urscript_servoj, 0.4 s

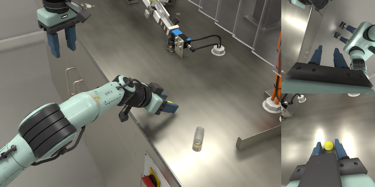R joints -6 32 20 90 -95 29 75, 568 -50 23, 78 10 -62, 13 -99 0, 45. L joints -46 13 -5 64 -21 107 140, 291 61 245, 0 0 -100, -96 -26 0, 39. Torso joints 236. Camera 83 -758 825, 36 65 -67, 89 -46 2
servoj([-0.1044, 0.5500, 0.3411, 1.5720, -1.6571, 0.4989, 1.3175]) # right
rq_move(132) # right
servoj([-0.8115, 0.2339, -0.0821, 1.1201, -0.3731, 1.8739, 2.4423]) # left
rq_move(148) # left
set_torso([0.236])

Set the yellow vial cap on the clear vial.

servoj([-0.1045, 0.5572, 0.3399, 1.5630, -1.6571, 0.4973, 1.3133]) # right
rq_move(233) # right
